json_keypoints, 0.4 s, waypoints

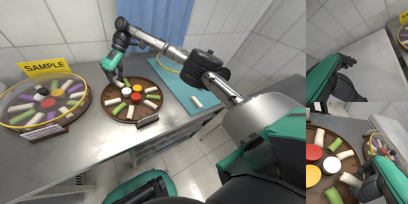R 589 -76 50, 0 0 -100, -51 86 0, 10, tips 15 29 124, 16 63 125, 7 45 63, -10 43 56, -22 42 51. L 337 480 299, 0 0 -100, -94 -33 0, 96, tips 15 12 123, 21 -106 124, 4 -106 125, -13 -107 122, -28 -104 102. Base. Head -26 38. Camera 180 -38 387, 53 -34 -77, -43 -90 11
{"right": {"points": [589.3, -75.3, 169.6, 597.0, -88.3, 49.6, 581.7, -62.8, 49.5], "thumb": [15.3, 29.2, 124.1], "index": [15.8, 63.3, 125.2], "middle": [6.8, 44.6, 62.6], "ring": [-10.1, 43.1, 55.6], "little": [-22.0, 42.1, 50.9]}, "left": {"points": [337.0, 479.5, 419.0, 282.6, 460.2, 298.8, 391.9, 499.1, 299.1], "thumb": [15.1, 12.0, 123.1], "index": [21.1, -105.7, 124.2], "middle": [4.0, -106.2, 125.3], "ring": [-12.5, -106.9, 121.5], "little": [-28.1, -104.4, 102.2]}, "base": [0.0, 0.0, 0.000], "head": [-0.454, 0.672]}

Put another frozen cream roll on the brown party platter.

{"right": {"points": [589.6, -76.9, 153.0, 594.0, -85.5, 33.0, 583.9, -68.2, 33.0], "thumb": [16.3, 41.8, 120.3], "index": [17.6, 49.6, 121.1], "middle": [6.8, 44.6, 62.5], "ring": [-10.3, 43.4, 55.3], "little": [-21.4, 41.4, 51.0]}, "left": {"points": [336.9, 479.6, 419.3, 282.3, 461.1, 299.2, 392.0, 498.8, 299.5]}, "base": [0.0, 0.1, 0.000]}
